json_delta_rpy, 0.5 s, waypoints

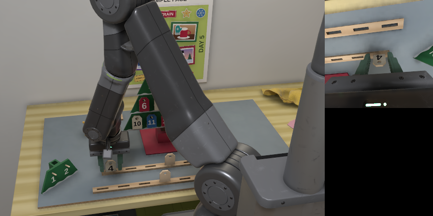R 414 227 41, 16 -1 -99, 3 100 0, 42. Base. Camera -545 274 838, 83 -17 -53, -19 -98 1

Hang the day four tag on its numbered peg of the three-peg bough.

{"arm": {"position": {"x": 0.3, "y": -0.4, "z": -0.9}, "rotation": {"roll": 0.2, "pitch": 0.1, "yaw": 0.1}, "grip": 0.00}}
